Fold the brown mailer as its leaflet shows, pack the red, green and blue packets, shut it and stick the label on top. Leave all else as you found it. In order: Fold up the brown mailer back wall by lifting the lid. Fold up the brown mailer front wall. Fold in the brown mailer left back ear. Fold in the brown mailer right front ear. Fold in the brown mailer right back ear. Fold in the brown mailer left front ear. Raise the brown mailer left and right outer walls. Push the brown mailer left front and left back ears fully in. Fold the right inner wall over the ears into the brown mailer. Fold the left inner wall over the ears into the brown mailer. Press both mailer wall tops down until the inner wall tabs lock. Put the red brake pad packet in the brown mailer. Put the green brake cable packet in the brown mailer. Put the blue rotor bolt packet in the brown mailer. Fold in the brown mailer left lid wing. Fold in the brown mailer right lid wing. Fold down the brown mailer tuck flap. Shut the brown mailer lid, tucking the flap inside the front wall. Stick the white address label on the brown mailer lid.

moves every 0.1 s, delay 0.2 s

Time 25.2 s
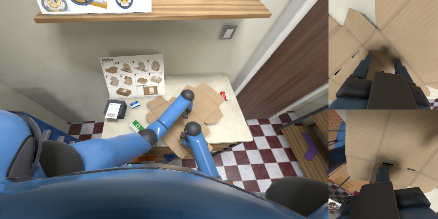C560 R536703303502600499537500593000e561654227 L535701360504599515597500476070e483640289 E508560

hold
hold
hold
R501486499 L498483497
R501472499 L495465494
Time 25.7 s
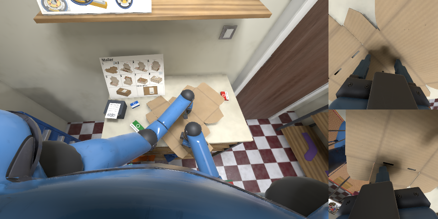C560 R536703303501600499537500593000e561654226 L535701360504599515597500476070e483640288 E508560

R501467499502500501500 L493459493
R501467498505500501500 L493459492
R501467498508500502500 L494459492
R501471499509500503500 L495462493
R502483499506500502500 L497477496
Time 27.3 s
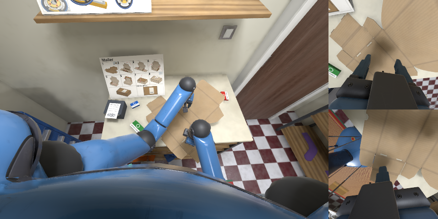C560 R536680303498599512537490592000e562654225 L530674356504599515597500476070e481642287 E508560

R526499506503507510500
R525499505503507510516
R525499505502507509500
R525498507502506509510
R524498507503506509500
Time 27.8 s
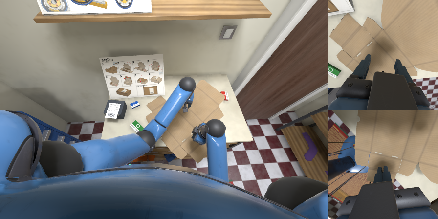C560 R547679306484597517549493587016e557654221 L530674356504599515597500476070e481642287 E508560

R526498507503508509511
R535497509503510513500
R545496512504512517510
R550496514505513518500
R549496515505514519507
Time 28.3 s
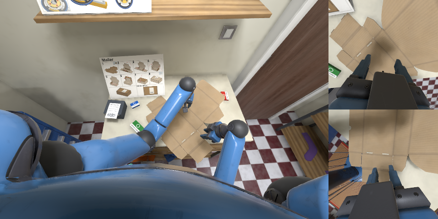C560 R563677311466590526562501578039e554654229 L530674356504599515597500476070e482642287 E508560

R541498514505517522500
R531502513506520526500
R518508513508523531500
R509512513509526535500
R505515512509528538500
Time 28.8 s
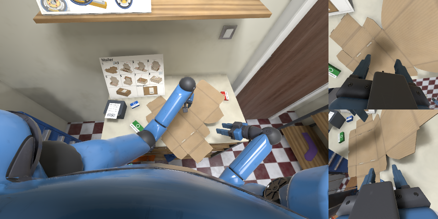C561 R584676319443565550579526556050e560655237 L530674356504599515597500476070e481642287 E508560

R505516512510529539500
R506516511510529539500
R506516511509527536500
R500511515505517523500
R492506520
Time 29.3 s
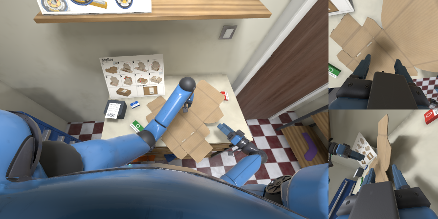C560 R588683327452510587563573526050e553655232 L530674356504599515597500476070e481642287 E508560

R489503524
R489502522500500499460
R493502513500500499460
R497501503500500500460
hold
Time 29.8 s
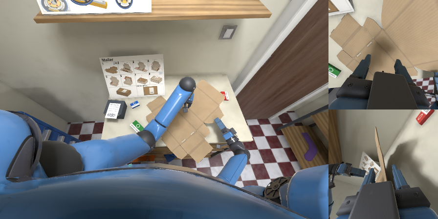C561 R584685338460502592555580522050e555655233 L530674356504599515597500476070e481642287 E508560

R500501498500500500460
R500502499500500500473
hold
R501501499
hold
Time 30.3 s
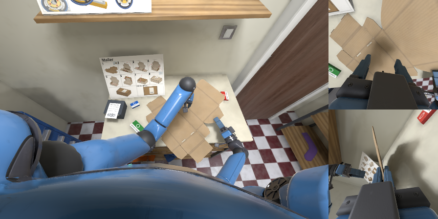C560 R583685339461502592555580522010e554655233 L530674356504599515597500476070e481642287 E508560

hold
R501501500500499499500 L498501498500502500508
R502501505499498499500 L484506498501515498500
R503500512498497498500 L469512499503529496515
R503499522496495496500 L462514498503535495500
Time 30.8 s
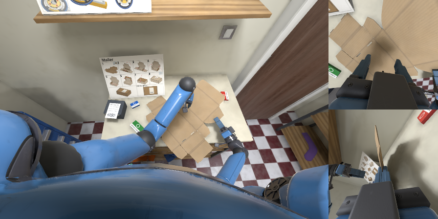C560 R583685339460502591556580523002e555655233 L529674356505599515596499472070e478643286 E508560

R503499531495493495500 L461514498503537495508
R502499537495491494500 L463515498503536495500
R502499539494490493500 L465516499503536496500
R500498540494491493500 L467519501503535496500
R497498539495491492500 L470522503503534496500
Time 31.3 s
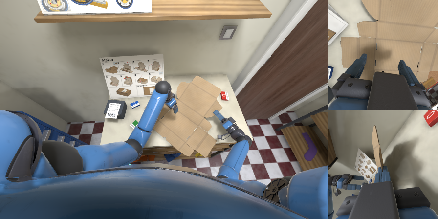C560 R585684355448513585559577524002e569653248 L508682355524596511557495418093e463650278 E508560

R495498536496491492500 L471524504503533496500
R494498532496491492500 L472525506503533496500
R494499526497493493500 L472526507503533496500
R496500520498495495500 L475524506503530496500
R497500512499496497500 L485514503502519498500
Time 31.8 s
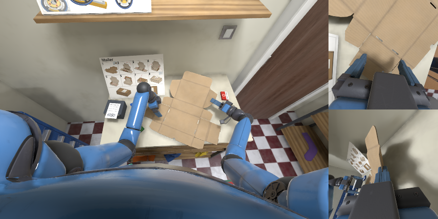C560 R582682375437528573565570529002e578647268 L491694358535594496496497400093e457649282 E508560

R498500507500498498500
R500500502500499498500
R501500499500500499500
L501500498
hold
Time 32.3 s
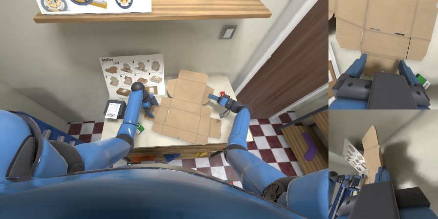C561 R580682381435532569567567531002e580644272 L485699360536593490473500404093e456648285 E508560

hold
hold
L501518500
R501499498502499500500 L502532502
R500492492510496500500 L501524501
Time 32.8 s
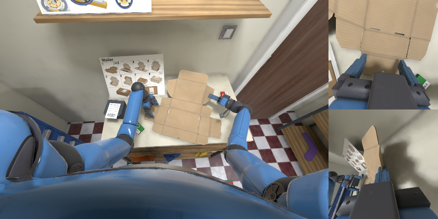C561 R580682381435532569567567531002e580644272 L485700360536593490473500404093e456648285 E508560

R499484484518492500500
R496482473523485496500
R494482464524478489500
R493487459521475479500
R492493457517475471500
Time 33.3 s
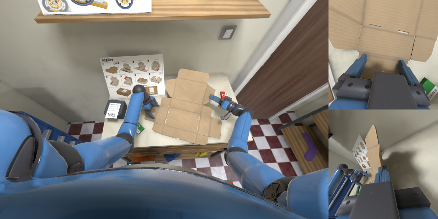C560 R578675372425514565561552559003e581646269 L486706361536593490473500404092e456648287 E508560

R492500456516478467500
R493506457518481467500
R493511461521481470500
R492515464523480475500
R492519468524479475500
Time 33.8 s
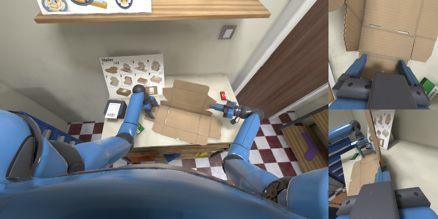C560 R573672350418537543543494590003e574651259 L485706361536593490472500404092e456647287 E508560

R491521472524478474500
R491522477521479474500
R491522482518483475500
R492518488513489480500
R493515493508494485500 L501509498
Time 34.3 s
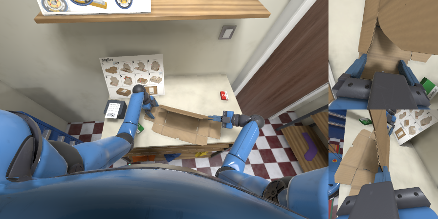C560 R569680335424555535494441581003e566654249 L485706362536593490472500404092e455647288 E508560

R495513497502498491500
R497509501496501497500
R500500509487507507500
R503492517478513516500
R506485528470517522500
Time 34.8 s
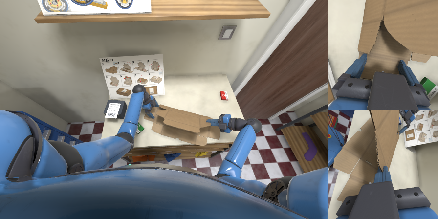C560 R568682332430561536480434572003e565654247 L485706362535593490472500404092e456647288 E508560

R508481537465519524500
R509484545462519520500
R510489548462516516500
R508497543467511512500
R507503535474507508500
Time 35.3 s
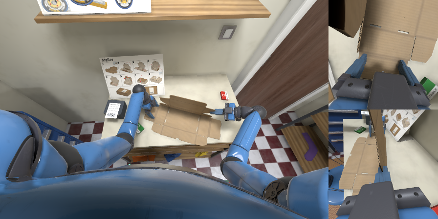C560 R574673350419551528525488596002e580646270 L485706362535593490472500404092e455647287 E508560

R504505525481504506500
R503505519486503504500
R502505517488502503500
R502504516490502503540
R501503511494502502540
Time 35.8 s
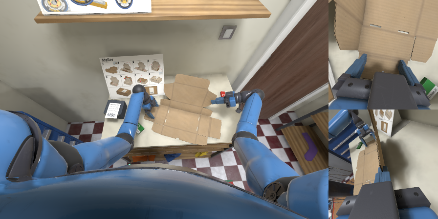C560 R578674364415550514533530590002e589631289 L485706362536593490473500404092e456648287 E508560

R500502505498502501540
R500501502500501501540
R500501502501501501540
R500502502500501501538
hold
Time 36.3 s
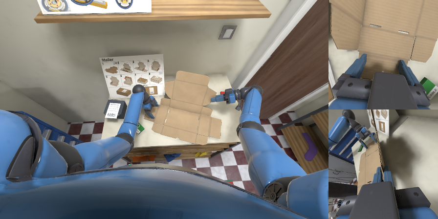C560 R578674367414549511533537587023e591627293 L485706362536593490473500404092e456648287 E508560

R501501500500500500500
R501501500
hold
R503501501
R515495500
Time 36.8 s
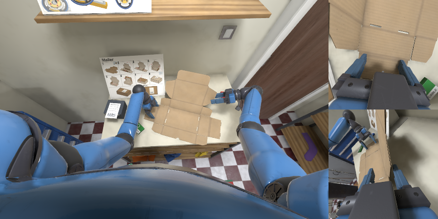C560 R578674367414549512533537586054e591627293 L485706362536593490473500404092e456648287 E508560

R527488498499500500500
R532485498
R530486498499500501500
R519492499
hold
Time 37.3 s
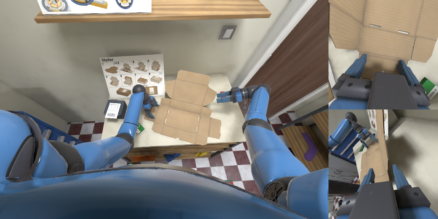C560 R589669367414549512534538586054e599620295 L485706362536593490473500404092e456648287 E508560

hold
R500502501
hold
hold
R501502502
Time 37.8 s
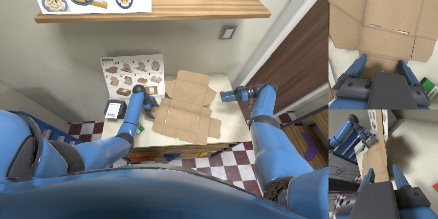C560 R592667366413549512533539586054e600619295 L485706362536593490473500404092e456648287 E508560

hold
R501502502
hold
R501502501
hold
R500503498500500499497 L502507498
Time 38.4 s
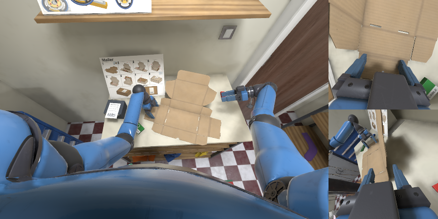C560 R592667367413549512533539586054e600618296 L485706362536593490473500404092e456648287 E508560

R498505493501501498500 L503503498
R497506488502501497500 L503498497
R497504486502501497500 L503494497500499500500
R496504483503501496492 L503488498500498500500
R494507477504502495500 L503484498500498500500
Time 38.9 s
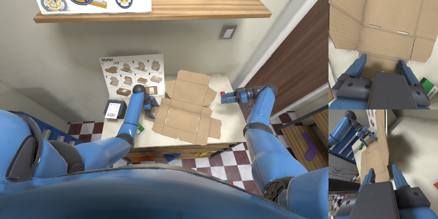C561 R591668362416553514536535586051e596628287 L486705360536593490474500403093e456648285 E508560

R493508473504503494494 L506484498500495500500
R492508472505502494500 L512488497499489501500
R492508473505502494494 L517491495499485502497
R493508474505502494500 L518492496499484502500
R493508474505501494494 L520493496499482502500
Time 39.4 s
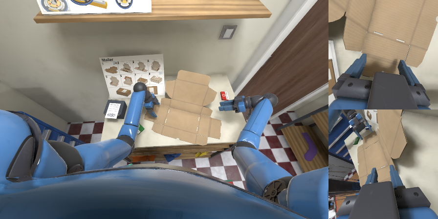C560 R586672349424561522544523587031e585643271 L491697359535593495490499401093e457649283 E508560

R493508473504501494500 L523495495499479502500
R493509473503500494495 L525497494499478502500
R492508473503500494500 L525497494499477502494
R488509470503499492490 L530499494498472503489
R482513463502497489500 L540501495497463505500
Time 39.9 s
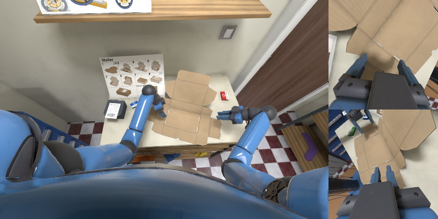C560 R582675334432568528548511587020e574651255 L503694357531595506529497404084e460650277 E508560

R473515461499496488500 L548504498497459506496
R465514466495495488500 L550510502496460505500
R459514472491493487500 L550515505496462505495
R457514475488493486500 L550517506496463506500
R456514476490496485496 L539513505496471504500
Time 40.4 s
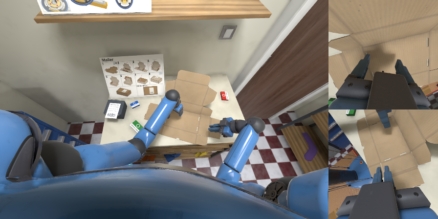C560 R565682317448583519542505591010e559655237 L528698358512598516585498448070e475646283 E508560

R456514476494499484500 L519506502498486501500
R457514476497500483490
R460517477498500482500
R470527483496500481500
R484540491493500479500
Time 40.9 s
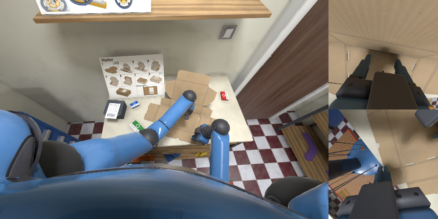C560 R541690304478597507540503591000e559654221 L538701359504599515596500472070e484640289 E508560

R494536498493500483500
R499518500497500492500
hold
hold
hold
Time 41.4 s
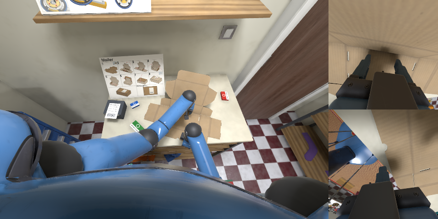C561 R536703301502600499541500591000e561654225 L538702358505599515596500472070e484640288 E508560

hold
hold
R501501498
hold
hold
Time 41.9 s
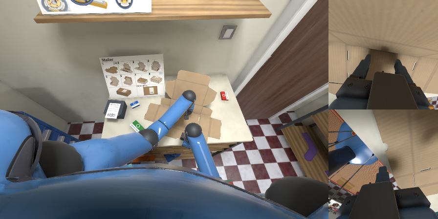C561 R536703301502600499541500591000e561654225 L538702359505599515596500472070e484640288 E508560

hold
R501506500 L501508499
R501512501 L502515499501500501500
R501514502 L502514499
R501513503 L501510500
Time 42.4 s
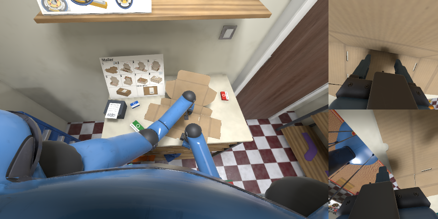C560 R536705302502600499541500591000e562654225 L538705359504599515596500472070e485640289 E508560

R502508504 L501508500
R503503507 L501508499
R504502508
R504501508501500502500
R503500506504500509500 L500508499
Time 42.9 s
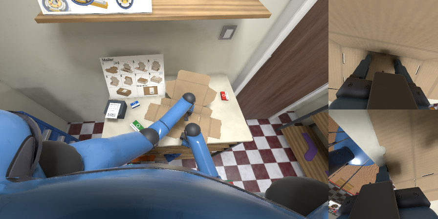C560 R537708305502600499541500591000e561654228 L539707360505599516596500472069e486639290 E508560

R502498504508501516500
R502497503510501520500
R502496503510500521500
R502495504510500522500
R502493505510501521500 L499508497499501501500
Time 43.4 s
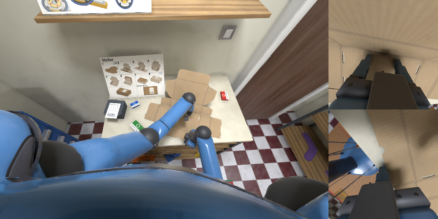C560 R537707306473596511541501591000e559653219 L538707360505599516596500473070e485639290 E508560

R503488507507501513500
R504485509504499505500
R505484513502493501500 L499509497
R507484517501488500500
R508484522502491500500
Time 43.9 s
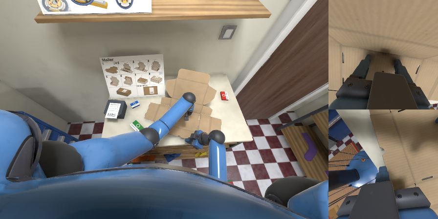C560 R538701308453587516536502593000e556653219 L539706361505598517596500472070e485639291 E508560

R508483525502497500500
R508485525
R508490526
R508497526
R508502526
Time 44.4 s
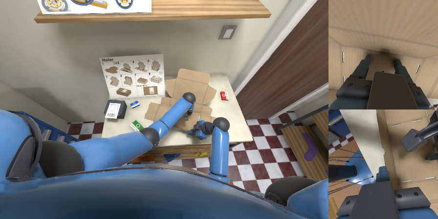C560 R541692319451586513527501596000e558655233 L539707361505598517596500472070e485639290 E508560

R508507524
R508510521
R506512517
R505513513
R504511509
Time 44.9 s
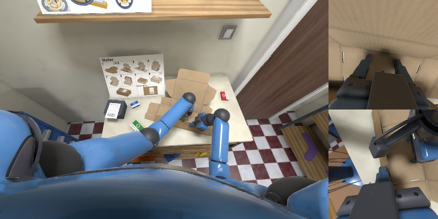C560 R544695331451586514528500596000e560654244 L539707360505599516596500472070e485639290 E508560

R503509505
hold
R502503499
R499496491
R497490483
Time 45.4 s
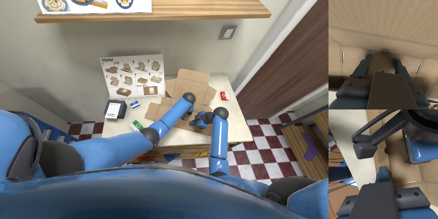C560 R545697334452586514528500596000e560654246 L539707360505599517596500472070e485639290 E508560

R495489475
R493493472
R493499471
R494504474
R496504484
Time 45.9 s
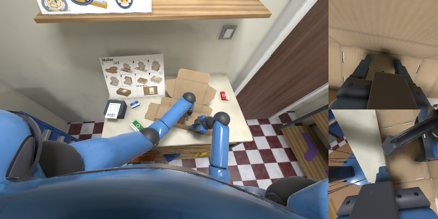C560 R541692321452587514528500596000e558655234 L539707360505599516596500472070e485639290 E508560

R499502494
hold
hold
hold
R503483496499506499500 L495482495501500500495
R505468494497514498510 L490457496502501500489
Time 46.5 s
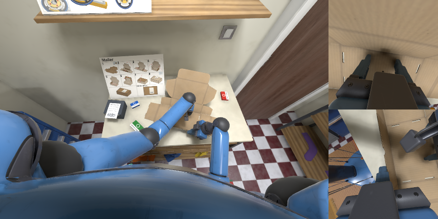C560 R540693317452587514528500596000e557655229 L539707360505599516596500472070e485639290 E508560

R509473495494527497500 L487445501503504498500
R514487497492540496516 L481451504503509497484
R518495500491547495500 L471466511503519495500
R520499501490549495524 L461479518503528493492
R521499501490550495500 L454486523503534491500
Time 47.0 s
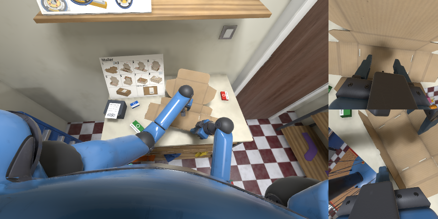C560 R545682316467591525570506571004e557654224 L531685361511597520592497462054e477644286 E508560

R520499500491550495506 L451491524503537490497
R519500499492550496500 L454500525503538490500
R518501497493548499500 L461509525504538490500
R514503496497539503500 L471514521503531491500
R509504496500530505504 L480516516502524494500
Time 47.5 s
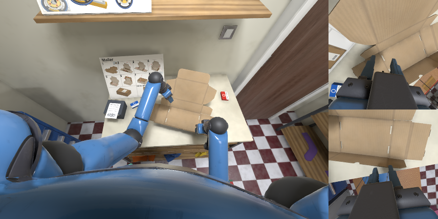C560 R555681316500597524599504483030e558654226 L506680374539592508547488413045e463643295 E508560

R507505496501525505500 L485517514502521495500
R507505496502526506504 L486516512502519495500
R509506495505535508500 L491510507502512497500
R511508494506544510503 L497503501
R512509493507548512500
